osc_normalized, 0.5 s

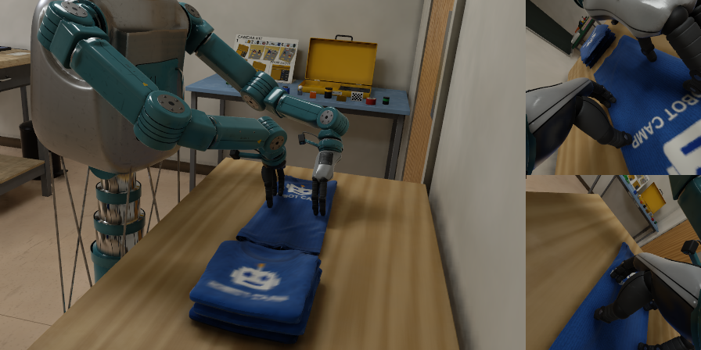R 450 60 28, 9 1 -100, -14 99 0, 69, tips 15 5 125, 21 89 126, 4 89 125. L 574 80 27, 8 1 -100, -14 99 0, 69, tips 15 -5 125, 21 -89 126, 4 -89 126. Base. Camera 855 -1120 535, -33 88 -34, 93 37 7

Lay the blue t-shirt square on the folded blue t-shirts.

[-0.001, 0.000, -0.062, 0.000, 0.000, 0.000, -0.44, 0.000, 0.000, 0.000, 0.000, 0.000, 0.000, 0.000, 0.000, 0.000, 0.003, -0.003, -0.059, 0.000, 0.000, 0.000, -0.43, 0.000, 0.000, 0.000, 0.000, 0.000, 0.000, 0.000, 0.000, 0.000, 0.000, 0.000, 0.000]
